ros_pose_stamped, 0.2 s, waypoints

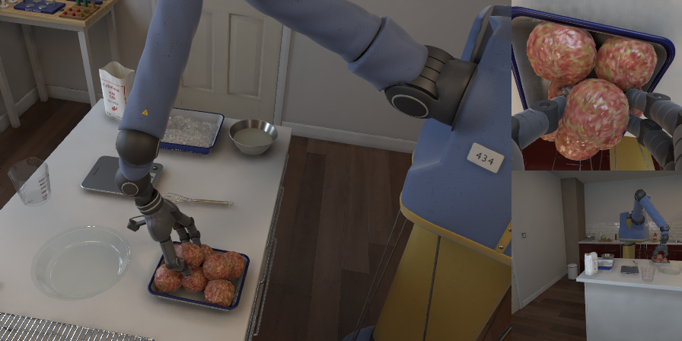R 492 -588 976, -21 38 -90, -87 -50 0, 59, tips 0 -42 177, 15 41 179, -15 39 178. Base. Camera 1088 -60 1890, -67 -40 -62, -55 83 6
pose: {position: {x: 0.4923, y: -0.5877, z: 0.9760}, orientation: {x: -0.844, y: 0.487, z: 0.192, w: 0.113}}
gripper: {position: 0.0595}
thumb: {thumb_x: 0.0000, thumb_y: -0.0422, thumb_z: 0.1772}
index: {index_x: 0.0152, index_y: 0.0408, index_z: 0.1785}
middle: {middle_x: -0.0152, middle_y: 0.0389, middle_z: 0.1783}
base: {forward: 0.0000, left: 0.0000, turn_left: 0.000}

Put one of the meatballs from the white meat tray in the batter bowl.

pose: {position: {x: 0.4923, y: -0.5880, z: 0.9757}, orientation: {x: -0.844, y: 0.487, z: 0.192, w: 0.114}}
gripper: {position: 0.0451}
thumb: {thumb_x: 0.0000, thumb_y: -0.0371, thumb_z: 0.1762}
index: {index_x: 0.0152, index_y: 0.0368, index_z: 0.1775}
middle: {middle_x: -0.0152, middle_y: 0.0349, middle_z: 0.1773}
